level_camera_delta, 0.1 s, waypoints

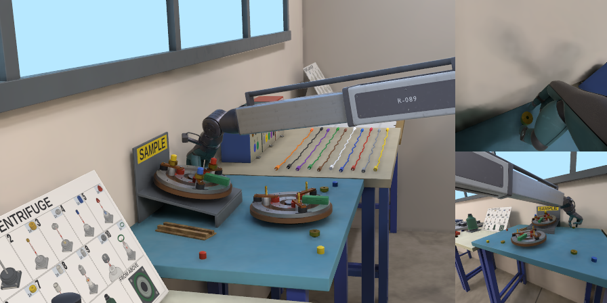R -133 498 1910, -19 98 -7, -33 0 94, 17, tips 15 22 122, 16 73 123, 6 36 87, -9 32 78, -18 32 70. Base. Camera 1369, -1 21 98, 100 4 0

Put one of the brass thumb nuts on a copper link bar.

R500504500500500500501t500500501i500500500m500500499r500500499l500500501 B501499500
